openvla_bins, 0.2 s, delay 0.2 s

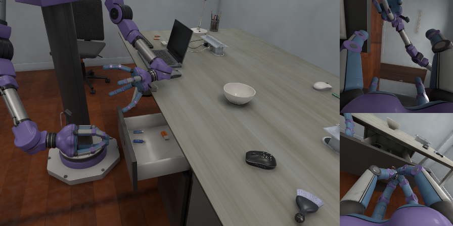R -260 111 980, 95 3 31, 16 80 -58, 0, tips 0 -12 174, 16 -2 176, 7 3 174, -6 8 176. L -253 -113 1141, -82 38 -42, 40 -14 -90, 195, tips 0 110 179, 107 -1 180, 0 -110 179, -110 0 179. Camera 756, 5 -83 -55

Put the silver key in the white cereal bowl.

131 114 122 110 109 118 0 128 128 128 128 128 128 128 128 128 128 128 128 154 118 121 130 138 111 255 128 128 128 130 129 127 128 128 128 128 128 128
